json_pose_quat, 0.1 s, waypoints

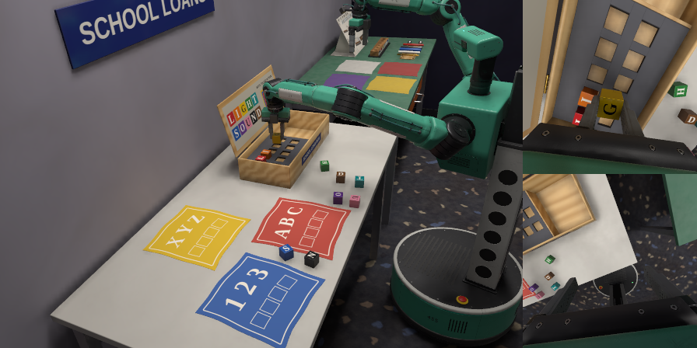R 577 -31 432, 0 0 -100, 0 -100 0, 110. L 706 422 155, 0 0 -100, -91 -41 0, 34. Base. Camera -289 1719 961, 55 -65 -52, -79 -61 -7
{"right": {"position": [0.577, -0.031, 0.432], "rotation": [0.001, 1.000, 0.000, -0.001], "gripper": 0.110}, "left": {"position": [0.706, 0.422, 0.155], "rotation": [0.001, 0.840, -0.543, -0.001], "gripper": 0.034}, "base": [0.000, 0.000, 0.000]}

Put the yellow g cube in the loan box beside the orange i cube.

{"right": {"rotation": [0.000, 1.000, 0.000, -0.001]}, "left": {"position": [0.717, 0.420, 0.155], "rotation": [0.002, 0.816, -0.578, -0.002], "gripper": 0.027}}
